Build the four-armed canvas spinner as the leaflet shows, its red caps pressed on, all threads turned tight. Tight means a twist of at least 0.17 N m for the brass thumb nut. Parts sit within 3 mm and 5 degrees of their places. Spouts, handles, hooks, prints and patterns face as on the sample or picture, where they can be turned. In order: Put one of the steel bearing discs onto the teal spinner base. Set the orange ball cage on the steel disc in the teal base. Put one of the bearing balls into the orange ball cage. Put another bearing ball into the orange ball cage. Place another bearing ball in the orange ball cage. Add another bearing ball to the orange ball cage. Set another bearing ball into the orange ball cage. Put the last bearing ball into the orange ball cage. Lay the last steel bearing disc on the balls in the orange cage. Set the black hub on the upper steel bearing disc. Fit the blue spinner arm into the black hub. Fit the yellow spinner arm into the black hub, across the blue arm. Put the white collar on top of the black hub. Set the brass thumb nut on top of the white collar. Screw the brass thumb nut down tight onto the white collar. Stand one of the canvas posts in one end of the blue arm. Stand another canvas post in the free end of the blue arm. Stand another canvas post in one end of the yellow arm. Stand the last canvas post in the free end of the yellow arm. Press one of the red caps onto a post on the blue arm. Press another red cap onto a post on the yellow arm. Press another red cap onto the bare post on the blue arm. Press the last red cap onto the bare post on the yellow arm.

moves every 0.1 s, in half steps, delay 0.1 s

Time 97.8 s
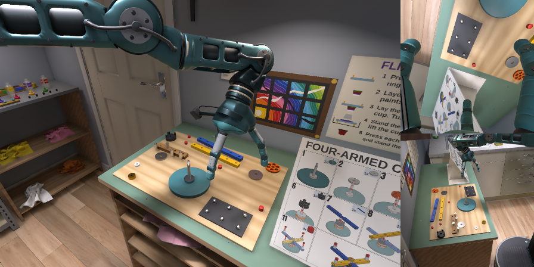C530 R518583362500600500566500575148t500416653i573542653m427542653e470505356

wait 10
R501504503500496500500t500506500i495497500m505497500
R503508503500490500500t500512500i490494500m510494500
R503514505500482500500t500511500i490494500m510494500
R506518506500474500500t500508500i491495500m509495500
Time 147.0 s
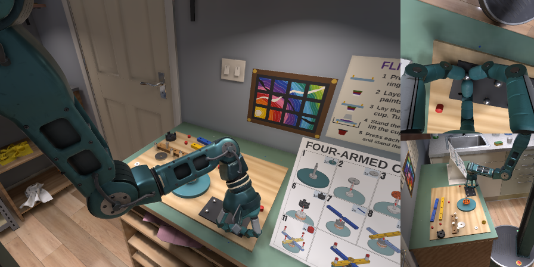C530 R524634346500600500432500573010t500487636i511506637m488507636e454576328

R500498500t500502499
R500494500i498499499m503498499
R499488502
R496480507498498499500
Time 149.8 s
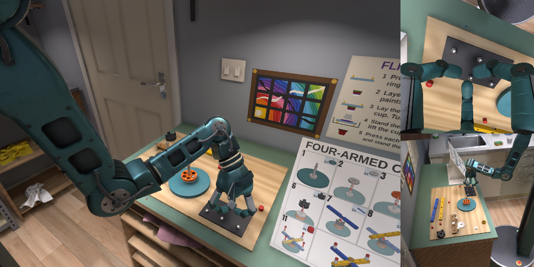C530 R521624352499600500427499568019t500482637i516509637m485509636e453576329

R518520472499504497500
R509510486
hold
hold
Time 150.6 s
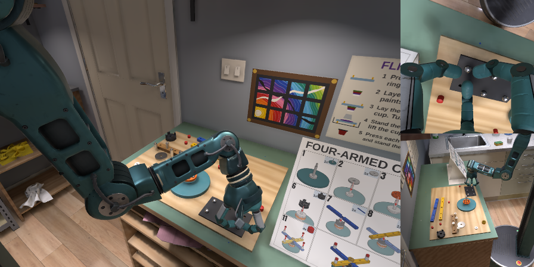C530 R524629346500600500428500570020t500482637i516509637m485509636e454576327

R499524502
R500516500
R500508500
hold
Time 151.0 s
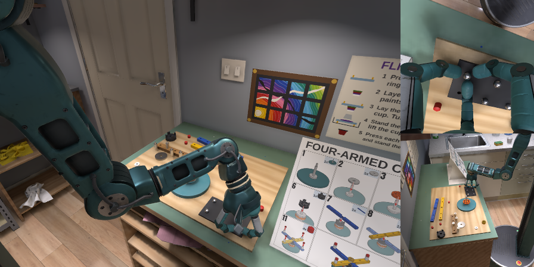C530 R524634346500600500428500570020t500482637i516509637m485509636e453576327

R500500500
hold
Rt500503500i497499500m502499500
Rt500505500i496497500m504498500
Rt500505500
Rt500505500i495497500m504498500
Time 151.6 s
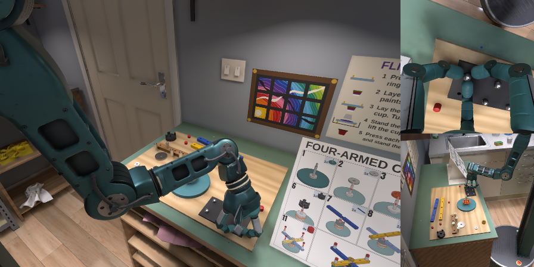C530 R524634346500600500428500570013t500486637i513507637m487508636e453576327

Rt500504500i495497500m500500501
Rt500500499i499499499m501500499
Rt500501498i497498497m504498497
Rt500502497i497498496m505497496
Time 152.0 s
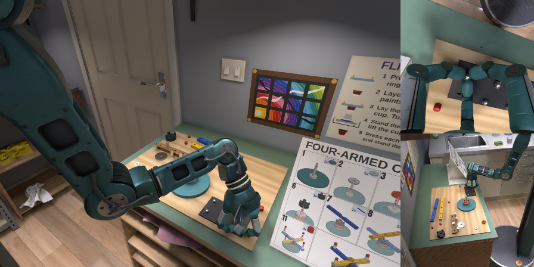C530 R524634346500600500428500570010t500487637i511506637m488507637e453576327

Rt500502499i498499498m503498498
R500498500i498499498
R500494500
R499486502
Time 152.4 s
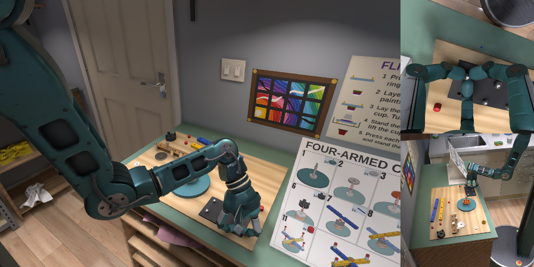C530 R524634346500600500428500570009t500488636i511506636m488507636e453576327

R496478507500498500500
R485472527500494500500
R472468546499490502500
R461462565499488502500m503498498
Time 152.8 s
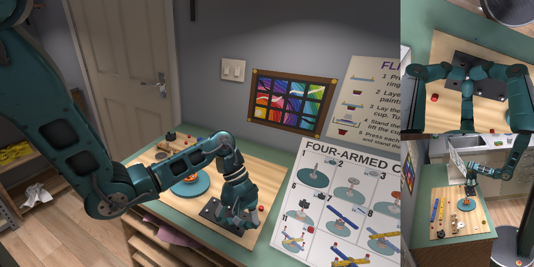C530 R522629350500600500426500568009t500488636i511506636m488507636e453576327

R453458579500486500500t500502498i497498498
R448456586500486500500
R447458588502486501500i496498498m504497498
R449458589502488501500
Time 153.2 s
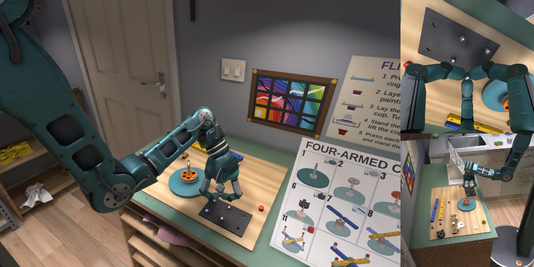C530 R511620367501600500420501560009t500488636i511506636m488507636e451576331

R449460589499490502500
R447460588499492502500
R448462586501494503500
R451474585501494503500
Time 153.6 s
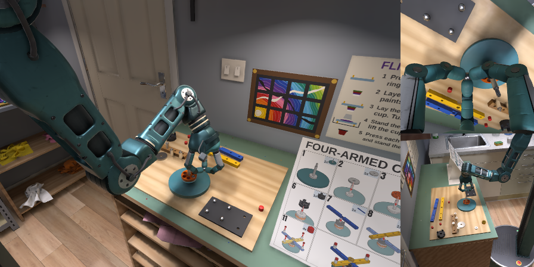C530 R499611386501600499416501554009t500488636i511506636m489507636e452574340

R453490579
R463522561500498500500
R473548544
R482556523
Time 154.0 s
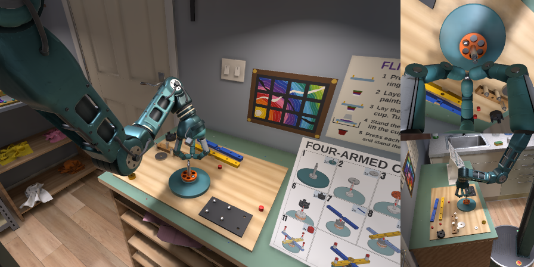C530 R490612401500600499414501552009t500488636i511506636m489507636e451571350

R490548505
R494532485
R498514474
R500504481
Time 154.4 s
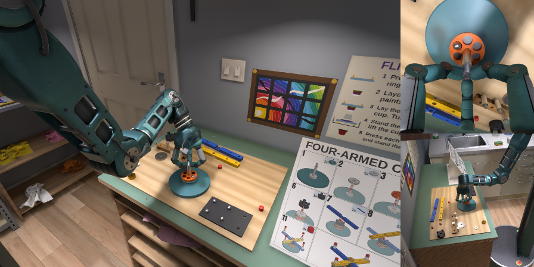C530 R488621401500600499415500552009t500488636i511506636m489507636e450571350

hold
hold
hold
Rt500502499m504497497
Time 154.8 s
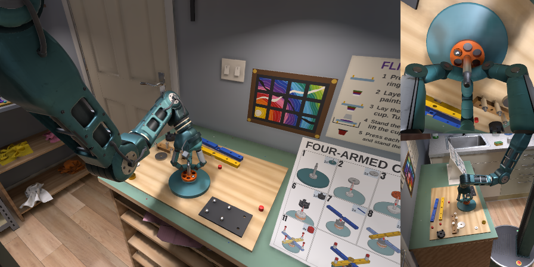C530 R488621399500600500415500552009t500488636i511506636m489507636e449572347

hold
R501504498
R501508496500504500500
R499512496500506500500
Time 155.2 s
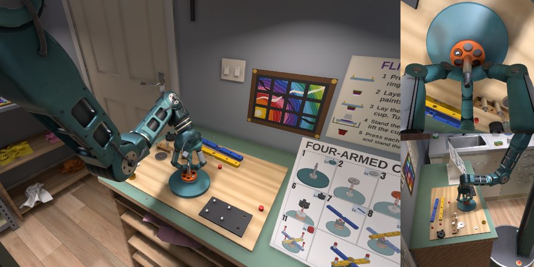C530 R488621399500600500414500552009t500488636i511506636m489507636e449572347

R499514496
R501514498500502500500
R501510498
R500506500
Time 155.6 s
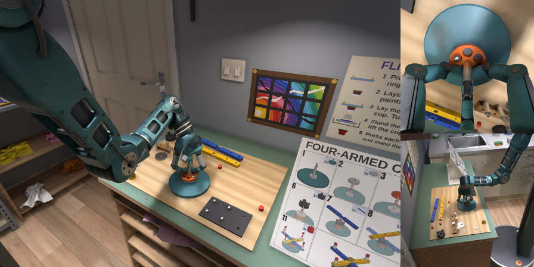C530 R488624398500600500416500554009t500488636i511506636m489507636e449572347

Rm503497497
Rm503497497
Rm503497497
Ri498498498m503497498
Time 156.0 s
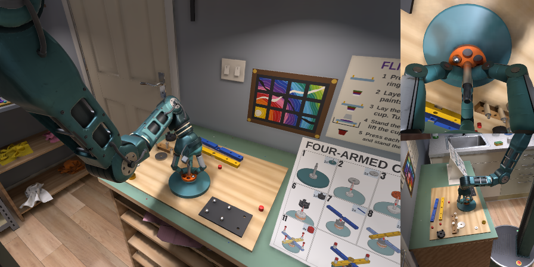C530 R488625398500600500416500555009t500488636i511506636m489507636e449572347

Rt500501500i499499500m501499500
Rt500499500i501500500m499500500
Rt500498500i501501500m499501500
Ri502501499m498501499
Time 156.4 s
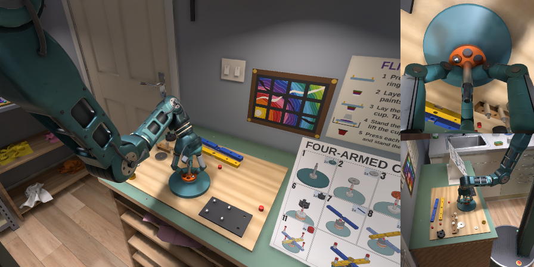C530 R488625398500600500416500555011t500487636i511507637m488507636e449572347

Rt500497500i502501500
Ri503502500m498501500
hold
Rt500499500
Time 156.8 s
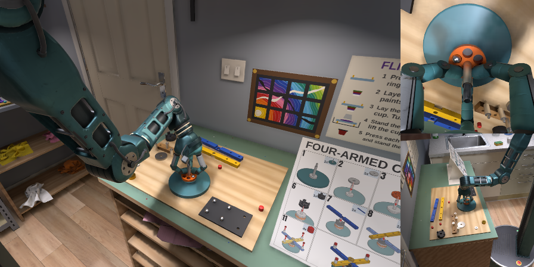C530 R488625398500600500416500555016t500484636i514508636m486508636e449572347

hold
hold
R500490500t500499500i501501500m499501500
R501478504
R503476516
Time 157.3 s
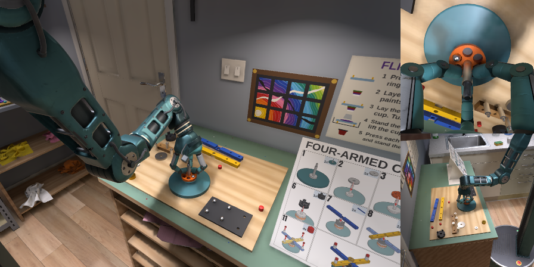C530 R488624398500600500416500555018t500483636i515509636m485509636e449572347

R508476528500502500500
R522462528500504500500
R538448519500508500500
R552450503500510500500
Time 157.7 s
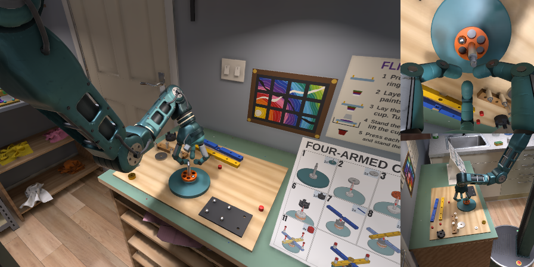C530 R490618403500600500417500556019t500482636i516509636m485509636e451570352

R561464482500510500500
R565492456500510500500
R566518436500510500500
R556532420500508500500
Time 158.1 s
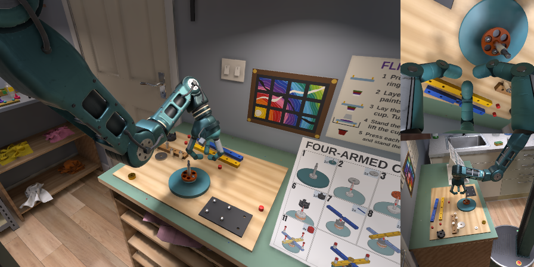C530 R503611400500600500421500562020t500482636i516509636m484509636e458567354

R548534413
R541534408500504500500
R535536406
R527538412
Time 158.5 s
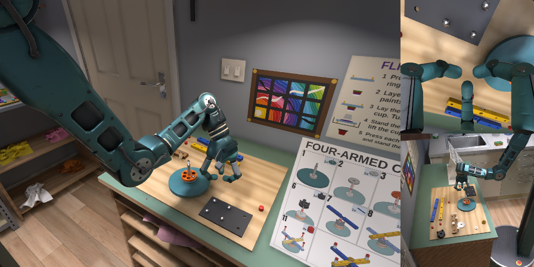C530 R514618382499600500424499565020t500482636i516509636m484509636e459571344

R522538423
R515530444
R509522465
R503512484
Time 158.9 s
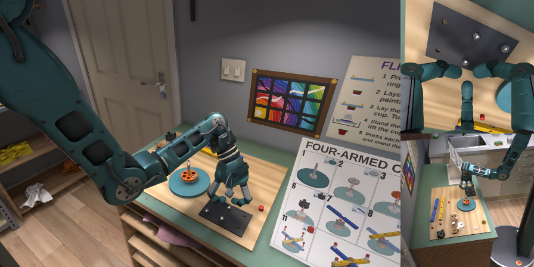C530 R520626365499600500425499566020t500482636i516509636m484509636e456574334

hold
hold
hold
R502506501
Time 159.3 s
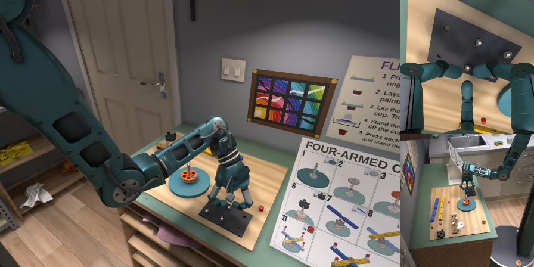C530 R520627363499600500425500566020t500482636i516509636m484509636e456575333

R501516503
R499524502
R499528502
R498524499
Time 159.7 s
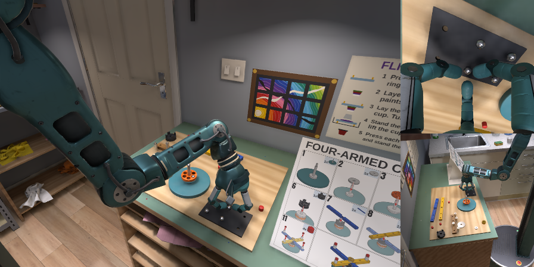C530 R520631364499600500425500566020t500482636i516509636m484509636e456574333

R500516500501500498500
hold
R500502500
hold
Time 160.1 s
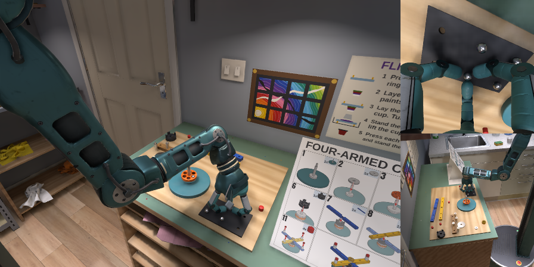C530 R520634364500600500425500566020t500482636i516509636m484509636e456575333

hold
Rt500505500i496497500m504498500
hold
Rt500505500i496497500
Rt500504500i496497500m504498500
Rt500499500i500500499m504498500
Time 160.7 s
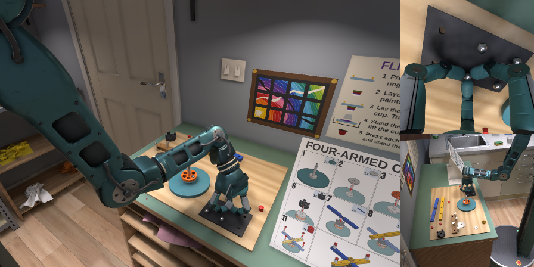C530 R520634364500600500425500566011t500487636i512507637m488507636e456575333

Rt500500499i499499499m501500500
Rt500502498i496498497m502499498
hold
Ri497498498
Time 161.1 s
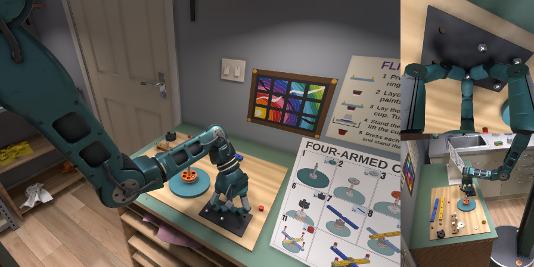C530 R520634364500600500425500566010t500487636i512507637m489506637e456575333

R500498500
R500492500
R497482501
R484474503
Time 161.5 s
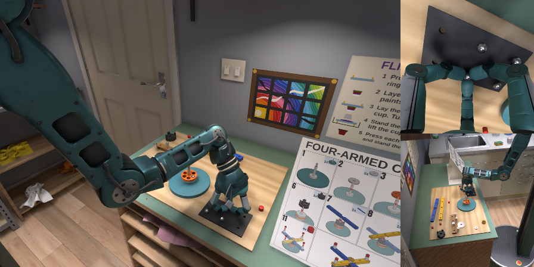C530 R520633364500600500425500566009t500488636i511506636m489506636e456575333

R465470505500498500500
R440468509500494500500
R419466515500492500500
R408466522499490502500i497498498m503498498
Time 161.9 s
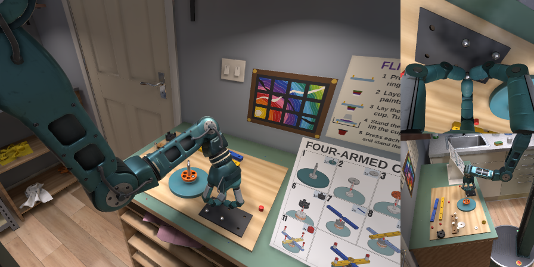C530 R513627365501600500423500564009t500488636i511506636m489506636e451576331

R406468528499490502500t500502499i497497498m503498497
R406472536499490502500i496497498
R410476544499492502500i496497498
R422486558499492502500i497497498
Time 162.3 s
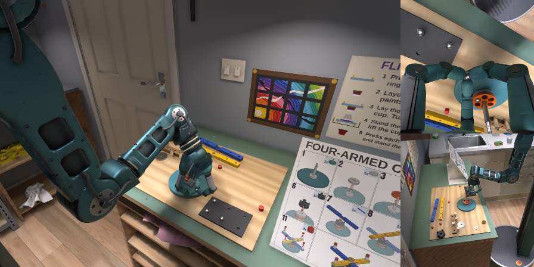C530 R492620370501600500419501558008t500488636i511506636m489506635e443577326

R441500571499492502500i497497497m503498498
R466510575501494503500i497497497
R494512568
R515512551
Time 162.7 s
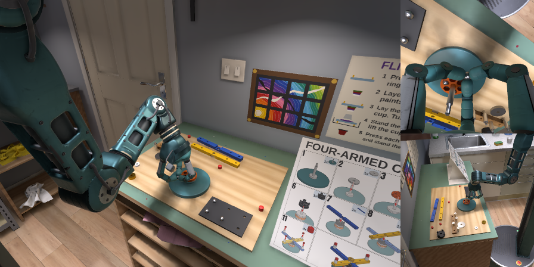C530 R479619384500600500416501554008t500488636i511506636m489506635e443576333

R525508532i498498498m502498499
R523504514i498498499m501499499
Ri498498499m501498499
R502500501i498498499
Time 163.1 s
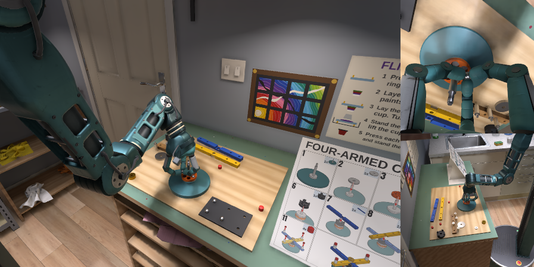C530 R483621392499600500416500554008t500488636i511506636m489506635e446575340

Ri498498498m501498499
hold
R502506501
R503514503501502498500
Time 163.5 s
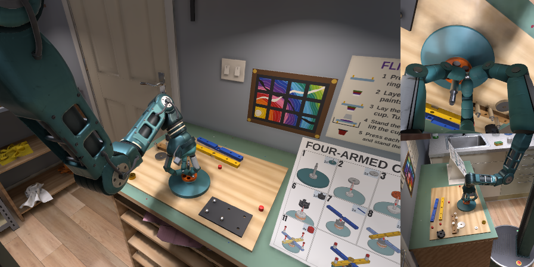C530 R483621392500600500416500554009t500488636i511506636m489506636e446575340

R503518503501504498500
R502516501
R502512501
hold
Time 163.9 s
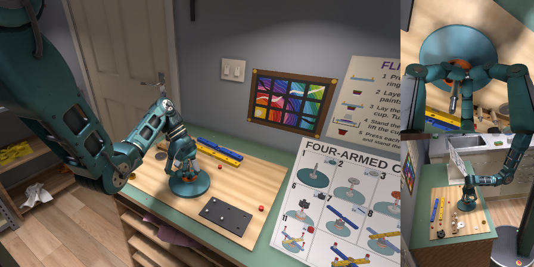C530 R484624392501600501417500555009t500488636i511506636m489506636e446575340

hold
R500500500
hold
Rt500501499i499499499m501499499
Rt500499500i499500500m501500500
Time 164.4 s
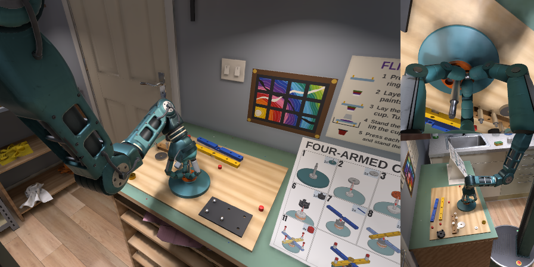C530 R484625392500600501417500555009t500488636i511506636m489506636e446575340

Ri501500500m499501500
Rt500498500i502501500m498501500
Rt500496500i503502500m497502500
Ri503502500
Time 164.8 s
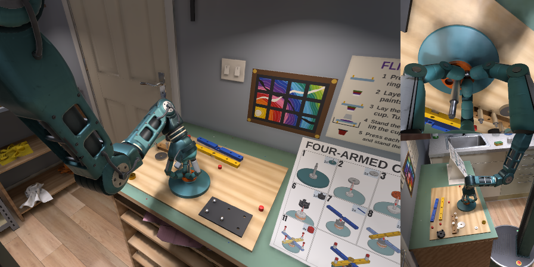C530 R484625392500600501417500555012t500486636i512507636m488507636e446575340

Rm498501501
hold
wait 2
R500488500t500499500i501501500m499501500
R499478497
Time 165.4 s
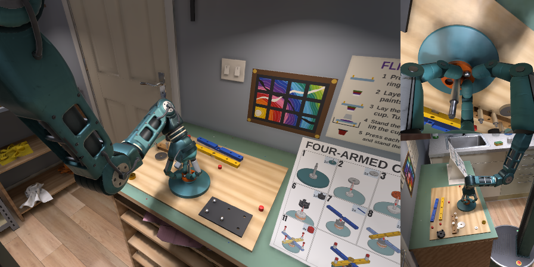C530 R484625392500600501417500555017t500483636i515508636m486508636e446575340

R492470485
R485470468497498501500
R487472449497492501500
R499480434500486500500
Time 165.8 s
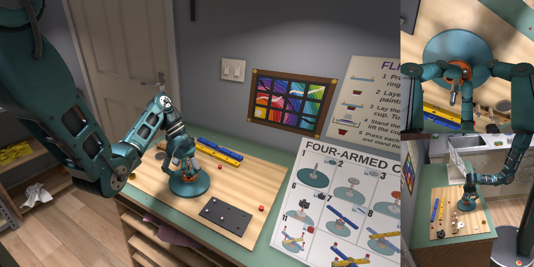C530 R482619389500600500416500555019t500482636i516509637m485509636e445575338

R522494423500480500500
R542504419500476500500
R559512425500472500500
R569514432500470500500
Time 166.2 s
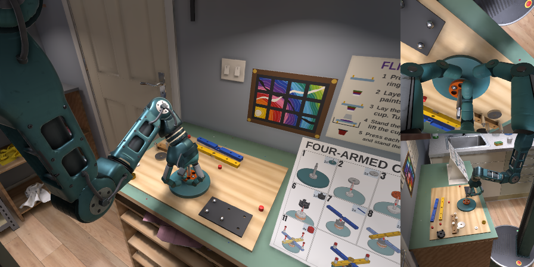C530 R486617373500600500410500543019t500482636i516509637m485509636e441577325

R575516439498472499500
R578520444499472497500
R573528453501474498500
R563532462501478498500
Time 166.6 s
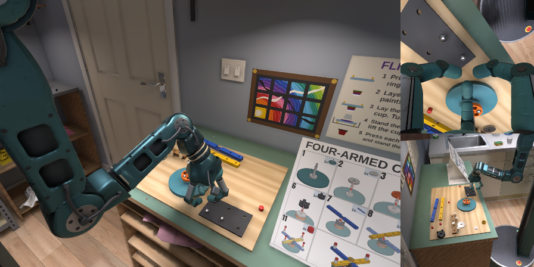C530 R502621360499600500403499522019t500482636i516509637m485509636e439578320

R549528474499484497500
R530520485499490497500
R515510494
hold
